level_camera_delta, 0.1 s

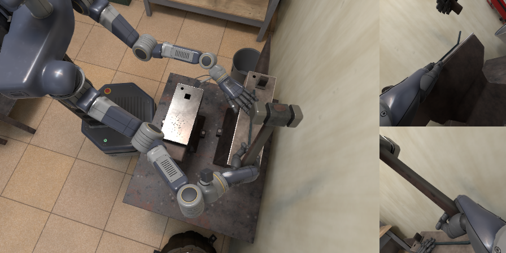R 181 633 156, 34 27 90, 94 -13 -32, 0, tips 13 47 116, 22 25 112, 7 41 67, -9 37 65, -20 38 64. L 208 882 389, 40 82 -41, -51 57 65, 30, tips 56 -104 74, 27 -144 96, 5 -154 102, -18 -146 96, -40 -124 84. Camera 1646, 0 95 32, 100 0 0

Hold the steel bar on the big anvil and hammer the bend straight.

R501501474487508502500t505510496i502493494m500501498r500501497l501501496 L495533500504501511485i499500500m501515514r500505505l500512512
